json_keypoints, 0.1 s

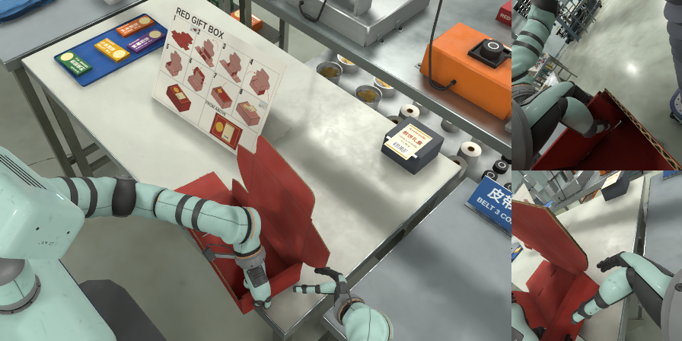R 494 -159 881, -33 88 -35, 89 16 -44, 81, tips 13 -11 103, 17 89 104, 4 90 105. L 386 -112 839, -1 -1 -100, 24 97 -1, 3, tips 12 -20 104, 18 -36 103, 4 -35 103. Base. Camera 87 -444 1870, 42 46 -78, 73 -68 -1
{"right": {"points": [533.8, -264.3, 922.5, 449.6, -167.1, 902.9, 538.7, -150.9, 859.0], "thumb": [12.9, -10.7, 103.2], "index": [17.3, 88.8, 104.3], "middle": [3.8, 89.9, 104.8]}, "left": {"points": [386.9, -110.9, 958.7, 388.6, -100.6, 838.6, 383.1, -123.2, 838.9], "thumb": [12.3, -19.8, 104.2], "index": [18.3, -36.1, 103.4], "middle": [3.9, -35.2, 103.1]}, "base": [0.0, 0.0, 0.000]}

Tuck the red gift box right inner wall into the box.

{"right": {"points": [533.9, -264.3, 922.4, 449.7, -167.1, 902.8, 538.7, -150.9, 858.9], "thumb": [12.0, -10.0, 103.1], "index": [18.1, 89.1, 104.6], "middle": [3.7, 89.9, 104.7]}, "left": {"points": [387.4, -113.3, 959.2, 388.2, -104.4, 839.1, 384.2, -124.0, 839.3], "thumb": [10.3, -47.8, 93.2], "index": [15.3, -26.6, 98.5], "middle": [4.9, -23.4, 94.5]}, "base": [0.0, -0.1, 0.000]}
